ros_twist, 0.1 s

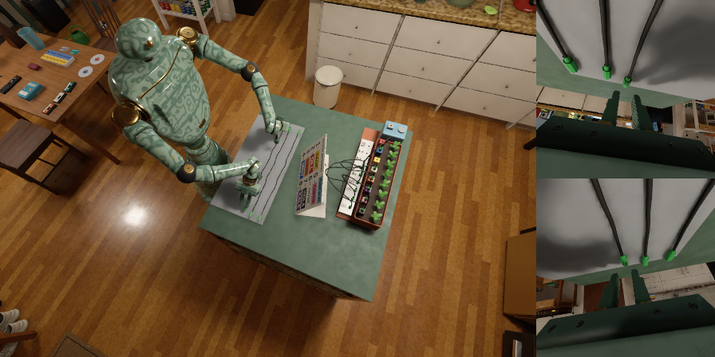R 510 -294 935, 0 -70 -71, 100 1 -1, 22. L 512 234 934, -1 71 -71, -100 0 1, 22. Base. Camera 869 -579 2093, -24 36 -90, 92 39 -9

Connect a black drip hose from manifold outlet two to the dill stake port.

right_twist: {linear: {x: 0.012, y: -0.012, z: -0.078}, angular: {x: -0.01, y: 0.02, z: -0.06}}
right_gripper: {position: 0.022}
left_twist: {linear: {x: 0.005, y: 0.008, z: -0.074}, angular: {x: 0.00, y: 0.00, z: 0.00}}
left_gripper: {position: 0.022}
cmd_vel: {linear: {x: 0.000, y: 0.000}, angular: {z: 0.00}}
